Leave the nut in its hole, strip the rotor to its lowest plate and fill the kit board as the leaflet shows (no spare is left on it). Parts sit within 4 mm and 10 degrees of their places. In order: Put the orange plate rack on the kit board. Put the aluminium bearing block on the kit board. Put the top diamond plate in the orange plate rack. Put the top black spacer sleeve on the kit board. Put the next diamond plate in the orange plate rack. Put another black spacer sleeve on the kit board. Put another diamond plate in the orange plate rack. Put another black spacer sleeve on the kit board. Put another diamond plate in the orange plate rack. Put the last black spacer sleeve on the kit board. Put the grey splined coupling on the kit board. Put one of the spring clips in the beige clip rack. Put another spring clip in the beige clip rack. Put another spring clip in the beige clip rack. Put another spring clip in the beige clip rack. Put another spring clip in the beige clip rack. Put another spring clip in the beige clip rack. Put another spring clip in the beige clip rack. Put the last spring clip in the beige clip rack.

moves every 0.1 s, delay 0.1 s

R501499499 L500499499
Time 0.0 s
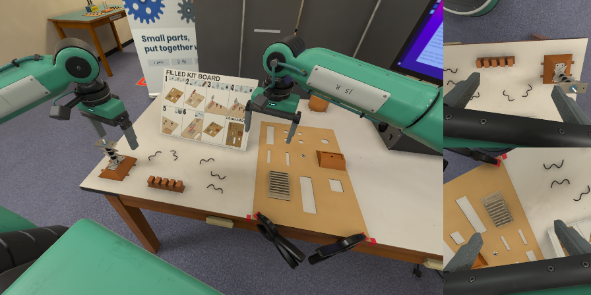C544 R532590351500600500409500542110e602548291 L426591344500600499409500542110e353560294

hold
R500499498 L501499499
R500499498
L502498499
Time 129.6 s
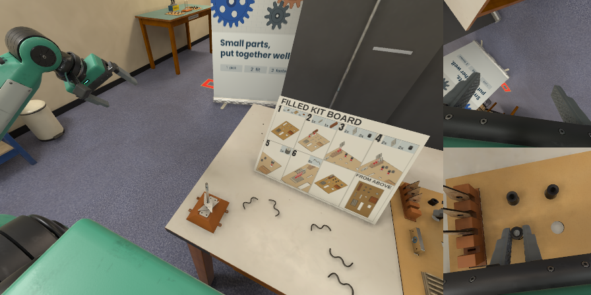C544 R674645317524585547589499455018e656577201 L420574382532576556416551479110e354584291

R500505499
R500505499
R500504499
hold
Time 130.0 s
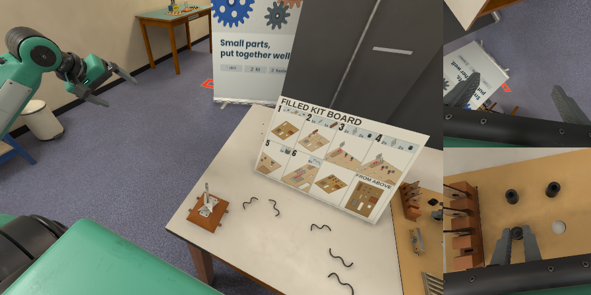C544 R674647317524585547589499455018e655578201 L420574382532576556416551479110e354584291

hold
hold
R500499499500501500514
hold
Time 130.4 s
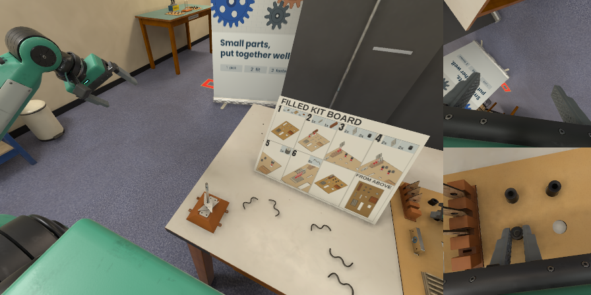C544 R674647317525585547589499455019e655578201 L420574382532576556416551479110e354584291

hold
hold
R499497499
R499493499
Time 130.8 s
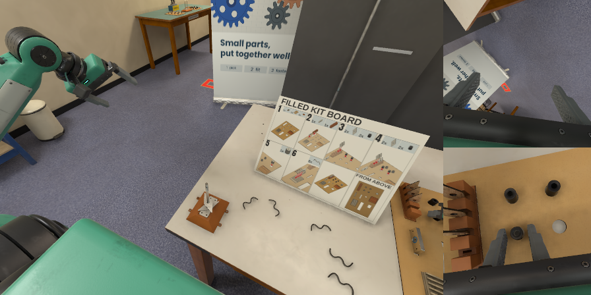C544 R674647317525585547589499455032e655578201 L420574382532576556416551479110e354584291

R499486498
R498479498500499500500
R493471497500496498500
R484464496499491496500
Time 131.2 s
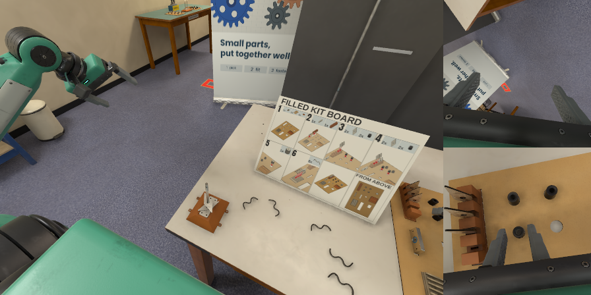C544 R673639317525584548590498457032e656576199 L420574382532576556416551479110e354584291

R471460496497485494500
R457460497496477491500e502484495
R445466497495470488514
R436472497495465485500
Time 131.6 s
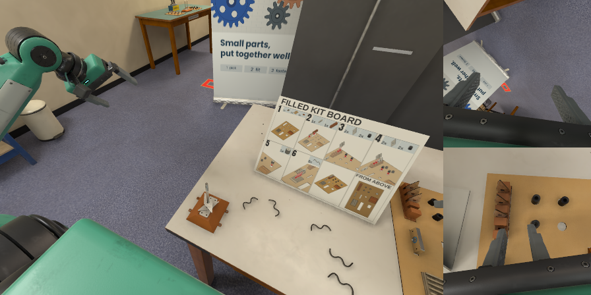C544 R656623316520584550598484487039e657570196 L420574382532576556416551479110e355584291

R432482498495463484500
R431489499496462483500
R431495499497462483500
R432498499498462482500e500501522
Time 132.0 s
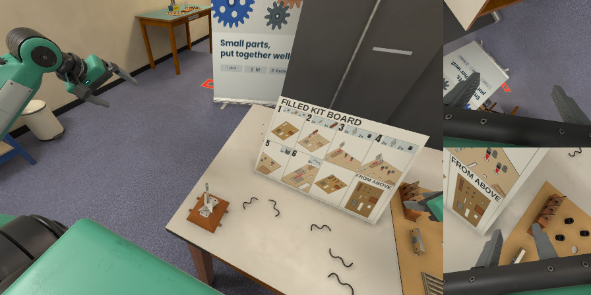C544 R627618315513583554584462539046e657570200 L420575382532576556416551479110e355584291

R432499500498463482500
R432499499499463482500
R432499499500463482500
R433500499501463482500
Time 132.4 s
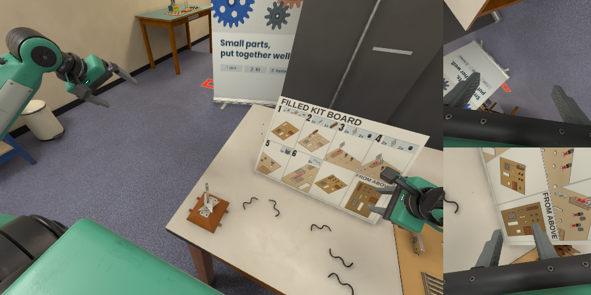C544 R599618315505582557538445575046e656571213 L420575382532576556416551479110e355584291

R433499499502464481500e491503547
R433499499503464481500e488500551
R432499499503464480500e485498556
R432499499504464480500
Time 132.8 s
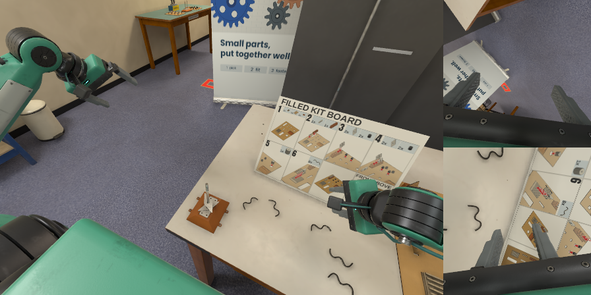C544 R570618316497579561479440577046e651572235 L420575382532576556416551479110e355584291

R433498499505465480500
R433499499506465480500
R433499498507465479500e461488563
R433499498507465479500
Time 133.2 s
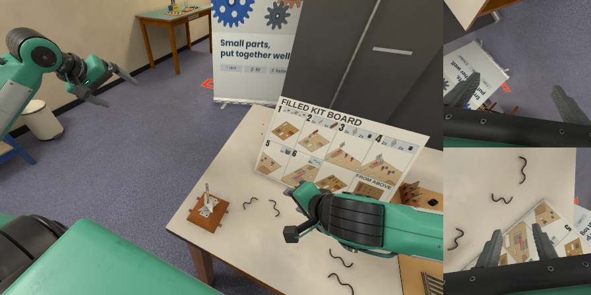C544 R541618316488577563428450547046e638570261 L420575382532576556416551479110e355584291

R434500499508466479500
R433502499509467479500
R434505498510467479500
R437508498510469480500
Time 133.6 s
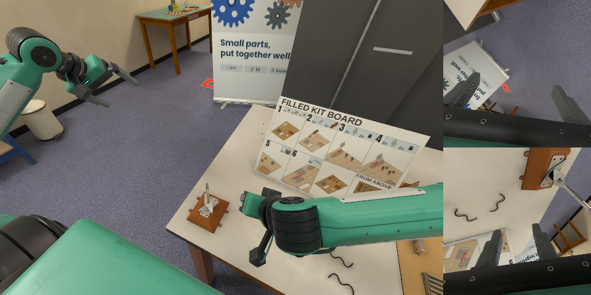C544 R513619316481573565403475500046e614563284 L421575382532576556416551479110e355584290

R445512498509473482500
R457515498507479486500
R471515498505485491500
R485513498503492495500
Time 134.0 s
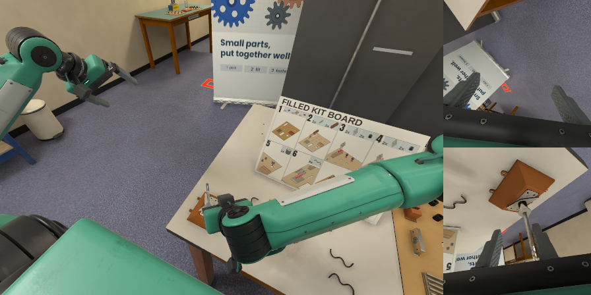C544 R494625316476571566406498467046e595559295 L421575382532576556416551479110e355584290

R494509498502497498500
R499505499
R500502499
R501501499
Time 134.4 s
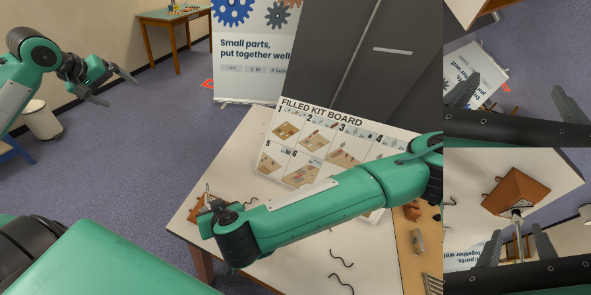C544 R492628316475570567406500465046e592561296 L421575382532576556416551479110e355584291

hold
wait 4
R501499498
hold
R501499499
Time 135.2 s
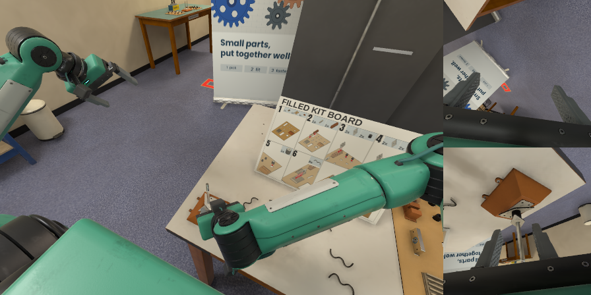C544 R492628315475570566406500465046e593561296 L421575382532576556416551479110e355584290

hold
hold
R500501501
R499504503
R497507507
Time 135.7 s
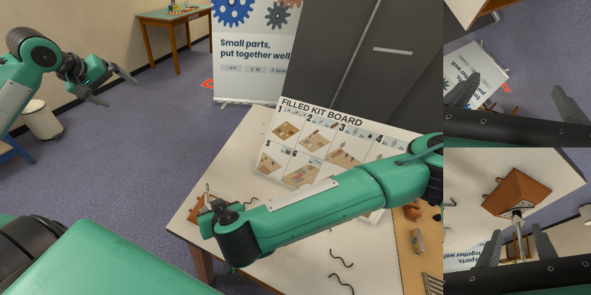C544 R492629316475570566406500465046e592561296 L421575382532576556416551479110e355584291

R496510510
R496511511
R496511510
R496510510
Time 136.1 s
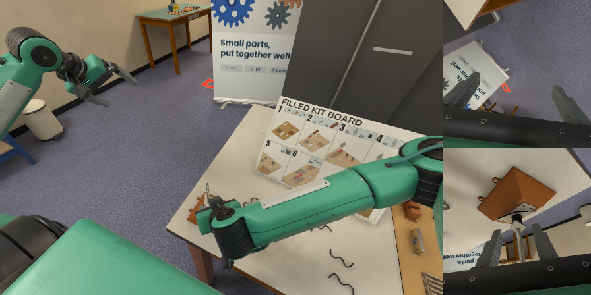C544 R490634321475570566406500465046e591564296 L421575382532576556416551479110e355584290

R496509509
R498507506
R499504503
R499501500
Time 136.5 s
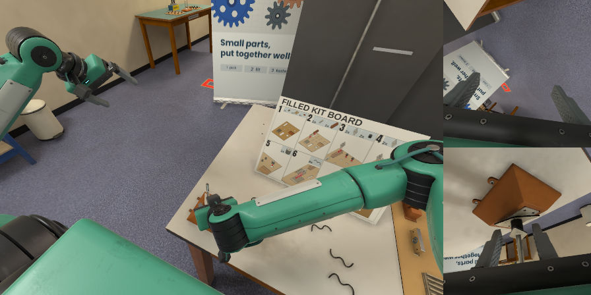C544 R489637324475570566406500465046e589566296 L421575382532576556416551479110e355584290

R500500499
hold
R501499499500500500460
R500499499500500500460
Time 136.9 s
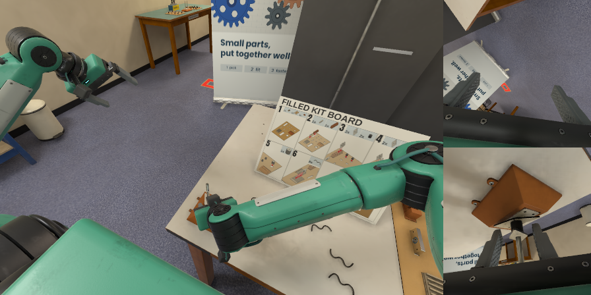C544 R489638325475571566406500465038e589566296 L421575382532576556416551479110e355584290

R500499499500500500462
hold
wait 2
R500495499
R500490499
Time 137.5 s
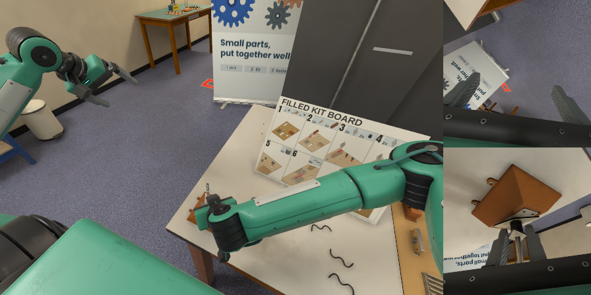C544 R489637325475571566406500465026e589566296 L421575382532576556416551479110e355584290

R501483499
R501477499
R501469499
R500464499
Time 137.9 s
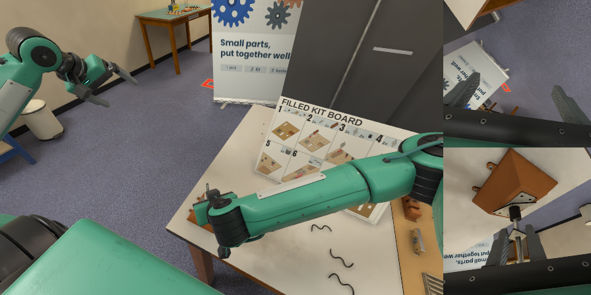C544 R489628325475571566406500465026e590559296 L421575382532576556416551479110e355584290

R500461499
R501461499
R502466498
R503473498500501501500
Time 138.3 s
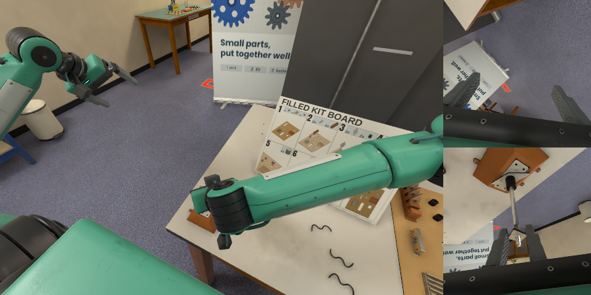C544 R489613324475571566406500465026e592548295 L421575382532576556416551479110e355584290

R511481499499505503500
R522487499497509506500
R537493499495516511500
R549498499494522515500
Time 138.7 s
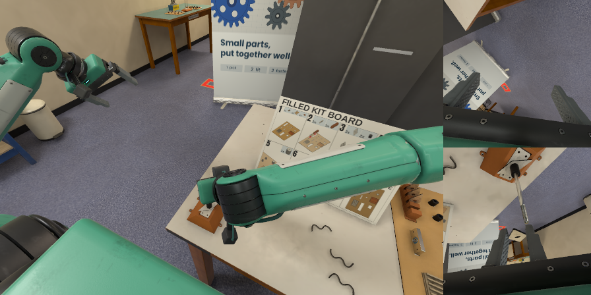C544 R498607324478571566403490478026e601548291 L421575382532576556416551479110e355584290

R559500499494527518500
R565500499493530520500
R568500498493532522500
R568499498494533522500
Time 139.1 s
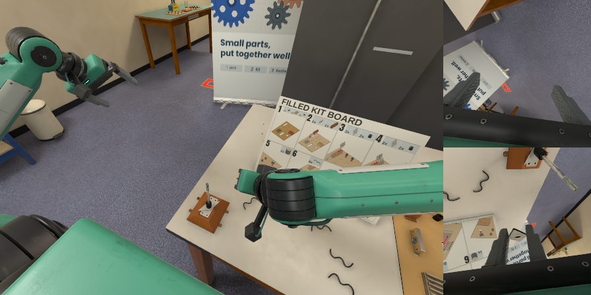C544 R524607324485573567410462521026e624558276 L421574382532576556416551479110e355584290

R567499499496534522500
R567500499496534522500e542519447
R568500499497535523500e538517444
R568499498498535524500e531515443
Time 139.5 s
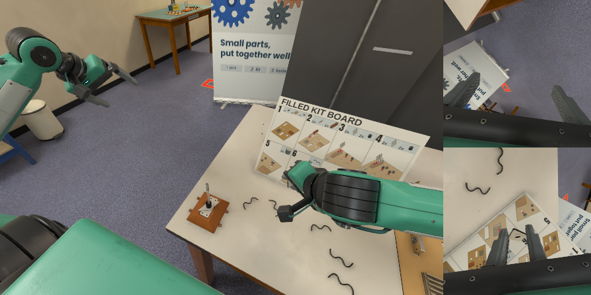C544 R553607324494573568448440561026e643567254 L421575382532576556416551479110e355584290

R568500498499536524500e526513444
R568500499499537524500e522510446
R568500499501537524500e517508448
R568499498502537524500
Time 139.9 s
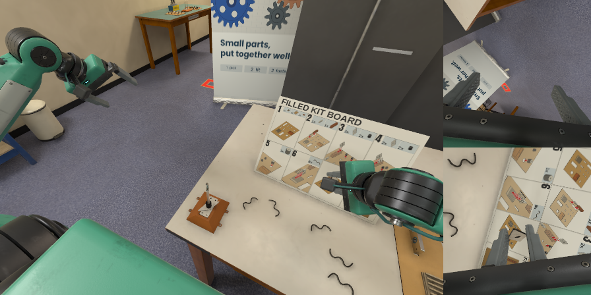C544 R581607324504574567509432573026e653572230 L420575382532576556416551479110e355584291

R568499498503538525500
R568499498504539525500
R568499499506539525500
R568499499507539526500e504499465
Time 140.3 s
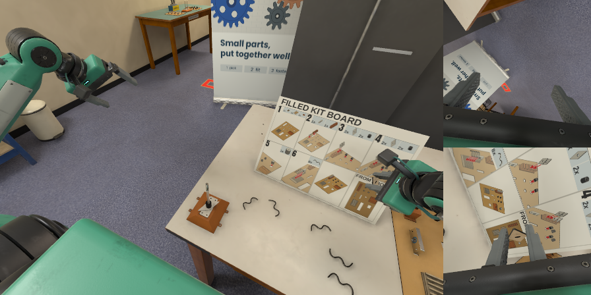C544 R610607324515573566569444547026e656574212 L420575382532576556416551479110e355584291

R568499498509540526500e502496471
R568500498510540526500
R566504498511539525500
R561512498511536523500
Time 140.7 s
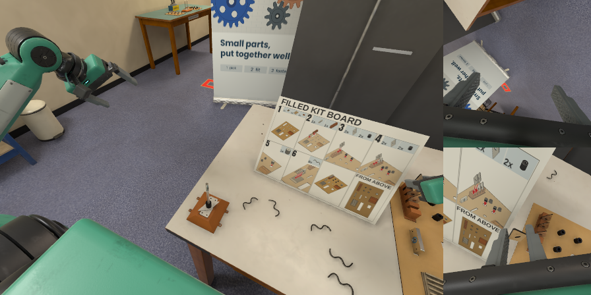C544 R639608323525572565596475491026e656573200 L420575382532576556416551479110e355584291

R550523498509530519500
R536533499508523514500
R522538499505514508500
R510537499503507504500
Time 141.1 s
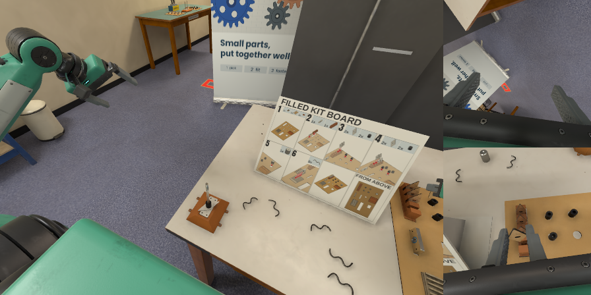C544 R656621323531571563590498457026e655578197 L420575382532576556416551479110e355584291

R502527499
R500516499
R499507499500500500500
hold
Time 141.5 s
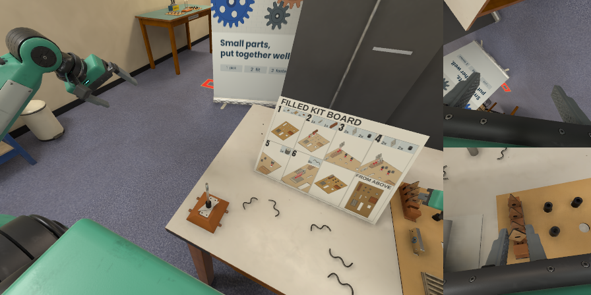C544 R656629323532570563589500455026e655581197 L420575382532576556416551479110e355584291

hold
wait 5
R499501500500501500500
R499504501500501499500
R500507501500501499500
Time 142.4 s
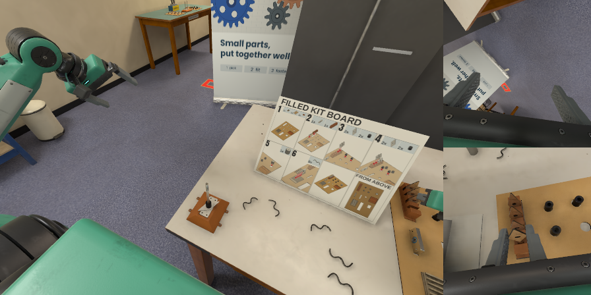C544 R656630323533570563589500454026e655581198 L420575382532576556416551479110e355584291

R500508500500501499500e500501505
R499509499
R499510499
R500509499
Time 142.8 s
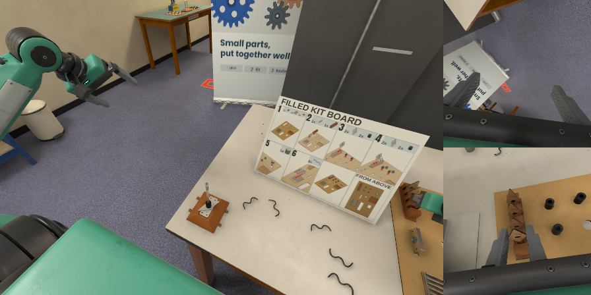C544 R656634324534570563588499453026e655582199 L420574382532576556416551479110e355584291

R500507499
R500505499
R500505499
R500504499
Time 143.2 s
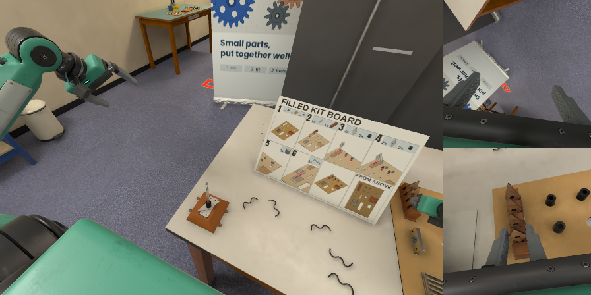C544 R656637324534570563589499453026e654583199 L420574382532576556416551479110e355584291

R500502499
hold
hold
R500500499
R500502499
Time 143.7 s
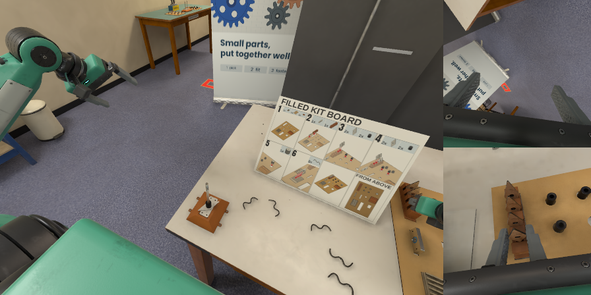C544 R656638324534570563588499453026e654584199 L420574382532576556416551479110e355584291

R500504499
R500505499
R500504499
R500502499500500500514
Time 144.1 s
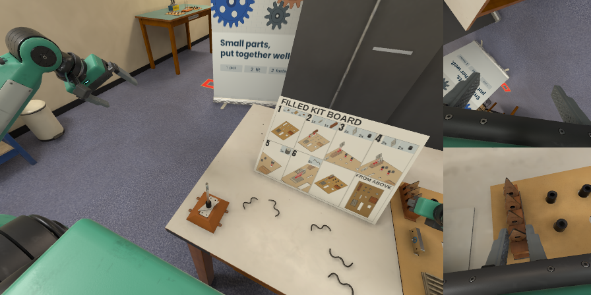C544 R656640324534570563589499453026e654584199 L420574382532576556416551479110e355584291

hold
R500500499
hold
R499499499
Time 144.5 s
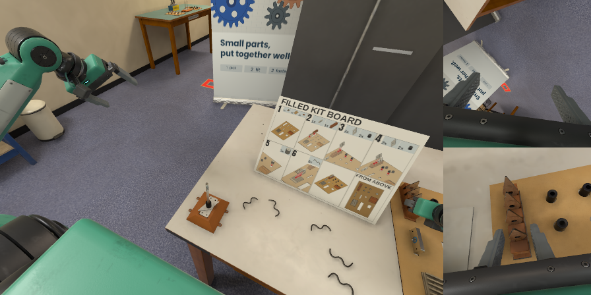C544 R656640324534570563588499453040e654585199 L420574382532576556416551479110e355584291

R499495499
R500490499
R500482498
R499475497
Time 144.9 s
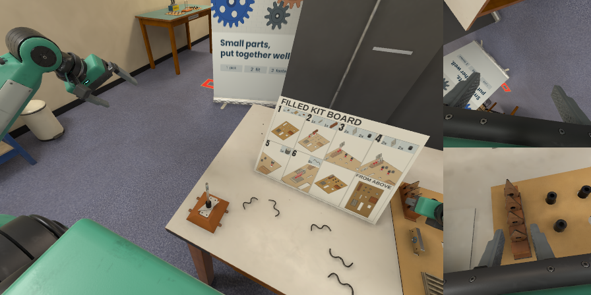C544 R656637323534570563589499454040e654583199 L420574382532576556416551479110e355584291

R499467497
R498462497
R498460496
R498458496e503485498
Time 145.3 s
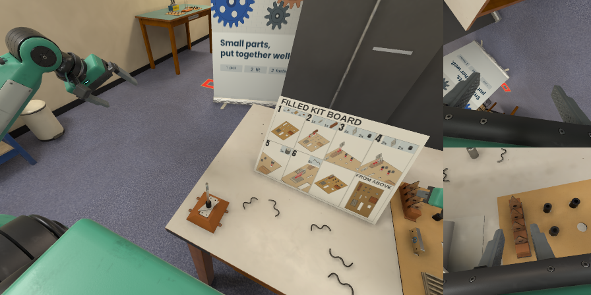C544 R655622322534570563588499453040e655578197 L420574382532576556416551479110e355584291

R493458497498497499500e503484502
R486460497496493499500
R473461497492487498500
R461463498488481497500
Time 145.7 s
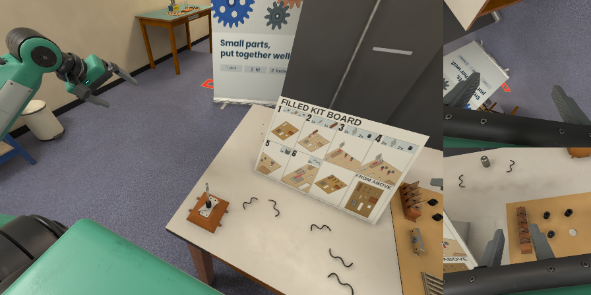C544 R649605321529573561593495463040e656572198 L420575382532576556416551479110e355584291

R446470499484475496500
R436478500483470496497
R430486500484466497500
R429493500485465498500e496496543
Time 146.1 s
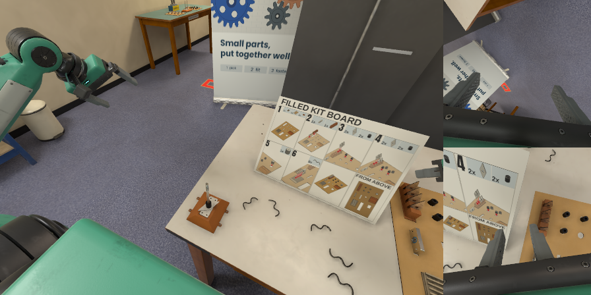C544 R624595321510585551599485505037e657570211 L420575382532576556416551479110e355584291

R429498500487466499500e494498544
R429500500489467501500e491500546
R430501500491468502500e489502545
R431500500493469503500
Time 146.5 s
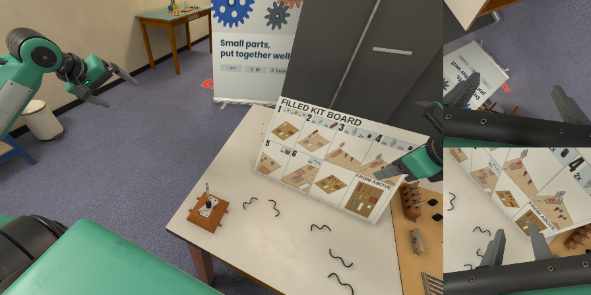C544 R595595322489593536585490552037e653569230 L420575382532576556416551479110e355584291

R430499500495471504500
R431500500496472504500
R431499500498473505500
R433499500498475506500
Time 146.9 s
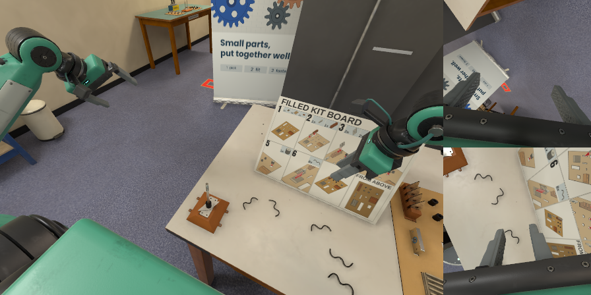C544 R565595322472593522556497583037e645571249 L420575382532576556416551479110e355584290

R433499500499477506500
R433499501500478506500
R433500501501480506500
R433502500501481506500
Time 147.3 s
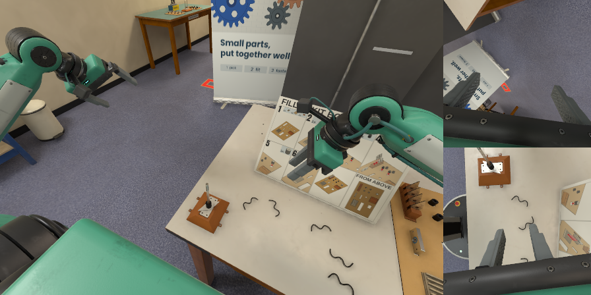C544 R536595323459591510527502596037e631575268 L421575382532576556416551479110e355584290

R433509500501483507500
R434518500502484507500
R439529501502486506500
R447538501502489505500
